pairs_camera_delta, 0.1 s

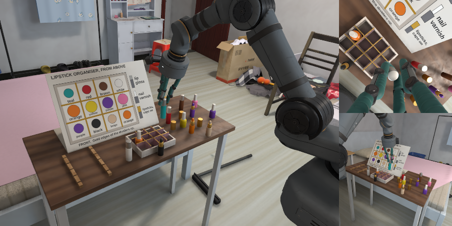R -28 -54 994, -26 71 66, -59 -65 47, 24. Base. Camera 1375, 6 -87 -48

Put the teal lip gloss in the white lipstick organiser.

position x=-48 y=+9 z=-19 rotation rx=+0.1 ry=+0.6 rz=+0.9 grip=-8 | base forward=+0 left=+0 turn_left=+0.0
